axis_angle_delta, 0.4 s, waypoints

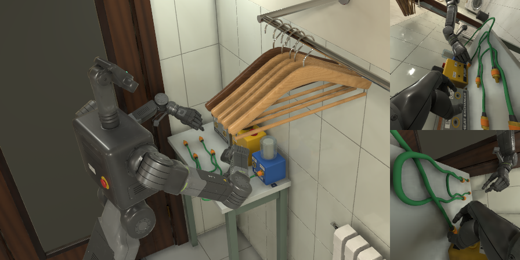R 542 54 821, 56 13 -82, -22 97 0, 13, tips 15 27 124, 15 66 126, 6 44 74, -10 40 66, -21 39 60. L 532 299 907, 55 -24 -80, -7 94 -33, 19, tips 15 -23 124, 15 -70 125, 6 -44 75, -10 -40 66, -22 -39 60. Base. Camera -485 -1259 2163, 44 70 -56, 80 -59 -10

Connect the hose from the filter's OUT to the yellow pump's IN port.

right position: 0.0 0.0 -0.5; gripper: 0.6; thumb: 0.0 0.4 0.0; index: 0.1 -0.6 0.0; middle: 0.0 0.0 0.0; ring: 0.0 0.0 -0.1; little: 0.0 0.0 0.0
left position: 0.0 0.0 0.0; gripper: 1.9; thumb: 0.0 0.0 0.0; index: 0.0 0.0 0.0; middle: 0.0 0.0 0.0; ring: 0.0 0.0 -0.1; little: 0.0 0.0 0.0
base: 0.0 0.0 0.0
